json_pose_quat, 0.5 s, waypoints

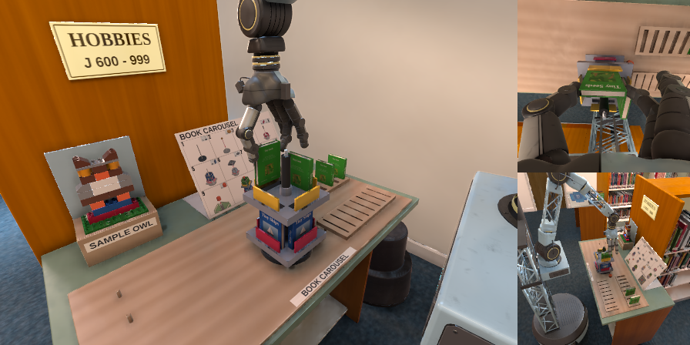R 561 5 283, -1 1 -100, -13 -99 -1, 69, tips 0 -49 176, 30 97 176, 0 44 178, -30 96 176. Camera 182 450 499, 62 -66 -43, -74 -67 -5
{"arm": {"position": [0.561, 0.005, 0.283], "rotation": [0.004, -0.998, 0.065, 0.005], "gripper": 0.069, "thumb": [0.000, -0.049, 0.176], "index": [0.030, 0.097, 0.176], "middle": [0.000, 0.044, 0.178], "ring": [-0.030, 0.096, 0.176]}}

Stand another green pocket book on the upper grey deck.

{"arm": {"position": [0.561, 0.005, 0.271], "rotation": [0.000, -0.997, 0.072, 0.002], "gripper": 0.055, "thumb": [0.000, -0.027, 0.172], "middle": [0.000, 0.013, 0.170]}}
